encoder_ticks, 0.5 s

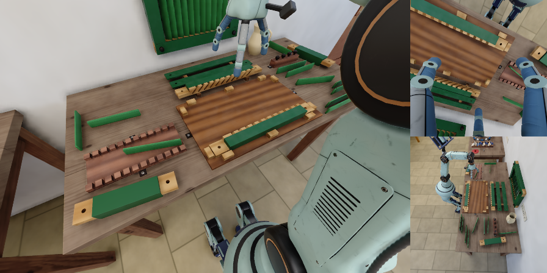R joints 8 2 71 1 96 -98, 415 -54 309, 0 0 -100, 0 100 0, 142, tips 0 -82 147, 71 41 147, -71 41 147. Torso joints 194. Base. Head -20 54. Camera 41 182 520, 55 -20 -81, -34 -94 0
2138,2075,2852,2065,3145,937,142,0,-82,147,71,41,147,-71,41,147,194,0,0,2048,1820,2667

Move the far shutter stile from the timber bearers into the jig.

2139,2073,2855,2065,3144,936,142,0,-82,147,71,41,147,-71,41,147,194,90,63,2095,1820,2667
